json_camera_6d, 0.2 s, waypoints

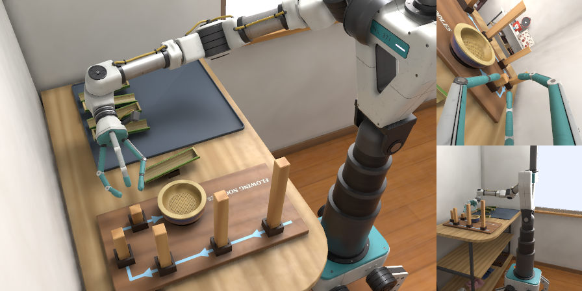R -221 104 1071, 37 83 -42, -76 0 -65, 48, tips 0 -31 199, 26 15 200, -26 15 199. Base. Camera 1726, 0 -70 -71
{"arm": {"position": [-0.221, 0.104, 1.071], "rotation": [0.541, -0.560, -0.628, -0.756, 0.003, -0.654], "gripper": 0.048, "thumb": [0.000, -0.031, 0.199], "index": [0.026, 0.015, 0.200], "middle": [-0.026, 0.015, 0.199]}, "base": [0.000, 0.000, 0.000]}

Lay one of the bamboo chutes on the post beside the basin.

{"arm": {"position": [-0.241, 0.068, 1.092], "rotation": [0.498, -0.503, -0.706, -0.789, 0.076, -0.610], "gripper": 0.064, "thumb": [0.000, -0.038, 0.199], "index": [0.034, 0.019, 0.200], "middle": [-0.033, 0.019, 0.199]}, "base": [0.000, 0.000, 0.000]}
